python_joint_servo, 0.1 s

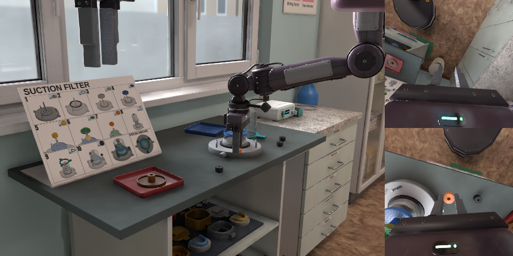R joints -8 1 3 87 -8 -79 5, 398 -239 57, 0 0 -100, 1 100 0, 26. L joints -15 112 1 101 -71 18 106, 400 497 397, 0 0 -100, 0 100 0, 30. Torso joints 935. Base. Camera 92 948 438, 35 -90 -25, -93 -37 1
right.servo_j([-0.146, 0.022, 0.049, 1.522, -0.135, -1.371, 0.093])
right.gripper.move(0.026)
left.servo_j([-0.253, 1.954, 0.013, 1.755, -1.248, 0.316, 1.857])
left.gripper.move(0.030)
torso.move(0.935)
base.move(0.000, 0.000, 0.000)

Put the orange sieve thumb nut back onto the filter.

right.servo_j([-0.116, 0.031, 0.161, 1.558, -0.419, -1.438, -0.202])
right.gripper.move(0.015)
left.servo_j([-0.257, 1.955, 0.015, 1.753, -1.246, 0.317, 1.857])
